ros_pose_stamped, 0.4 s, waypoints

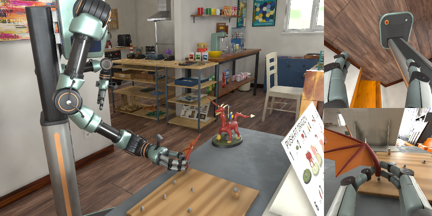R 313 -449 843, 61 -78 -12, -78 -62 4, 7, tips 0 -13 145, 12 11 147, -12 12 146. L 133 249 917, -23 -1 -97, -15 -99 5, 126, tips 0 75 145, 12 -74 147, -12 -74 147. Base. Camera -85 -1225 1323, 36 89 -29, 92 -38 -3
right_pose: {position: {x: 0.3125, y: -0.4489, z: 0.8426}, orientation: {x: 0.678, y: -0.313, z: 0.591, w: 0.304}}
right_gripper: {position: 0.0071}
right_thumb: {thumb_x: 0.0000, thumb_y: -0.0127, thumb_z: 0.1450}
right_index: {index_x: 0.0115, index_y: 0.0112, index_z: 0.1466}
right_middle: {middle_x: -0.0115, middle_y: 0.0119, middle_z: 0.1462}
left_pose: {position: {x: 0.1335, y: 0.2492, z: 0.9167}, orientation: {x: 0.990, y: -0.075, z: -0.116, w: 0.015}}
left_gripper: {position: 0.1261}
left_thumb: {thumb_x: 0.0000, thumb_y: 0.0751, thumb_z: 0.1455}
left_index: {index_x: 0.0115, index_y: -0.0740, index_z: 0.1466}
left_middle: {middle_x: -0.0115, middle_y: -0.0740, middle_z: 0.1466}
base: {forward: 0.0000, left: 0.0000, turn_left: 0.000}

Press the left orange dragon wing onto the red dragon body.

right_pose: {position: {x: 0.3107, y: -0.4498, z: 0.8372}, orientation: {x: 0.678, y: -0.312, z: 0.592, w: 0.304}}
right_gripper: {position: 0.0000}
right_thumb: {thumb_x: 0.0000, thumb_y: 0.0071, thumb_z: 0.1352}
right_index: {index_x: 0.0115, index_y: -0.0044, index_z: 0.1396}
right_middle: {middle_x: -0.0115, middle_y: -0.0045, middle_z: 0.1388}
left_pose: {position: {x: 0.1335, y: 0.2493, z: 0.9166}, orientation: {x: 0.990, y: -0.075, z: -0.116, w: 0.015}}
left_index: {index_x: 0.0115, index_y: -0.0741, index_z: 0.1465}
left_middle: {middle_x: -0.0115, middle_y: -0.0741, middle_z: 0.1465}
base: {forward: -0.0001, left: -0.0003, turn_left: 0.000}
